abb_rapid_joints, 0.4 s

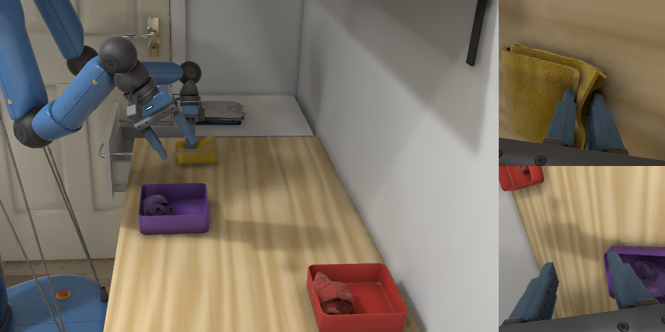R joints 34 8 128 17 -110 -114, 467 -406 1057, 50 -1 -87, -87 1 -50, 59. L joints 5 14 75 20 -91 -6, 516 181 802, -1 -34 -94, 1 94 -34, 19. Torso joints 736. Base. Camera 453 -1630 1590, 13 89 -43, 99 -12 3
T_ROB_R: MoveAbsJ [34.3,8.0,128.3,16.9,-109.6,-113.9], vmax, fine, tool0;
T_ROB_R: g_MoveTo 59.1;
T_ROB_L: MoveAbsJ [5.4,13.9,74.5,19.8,-90.7,-6.3], vmax, fine, tool0;
T_ROB_L: g_MoveTo 18.8;
Set_torso [736.3];
Set_base [0.0,0.0,0.0];

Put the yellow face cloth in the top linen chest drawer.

T_ROB_L: MoveAbsJ [4.8,13.9,74.8,19.9,-90.7,-5.7], vmax, fine, tool0;
T_ROB_L: g_MoveTo 9.1;
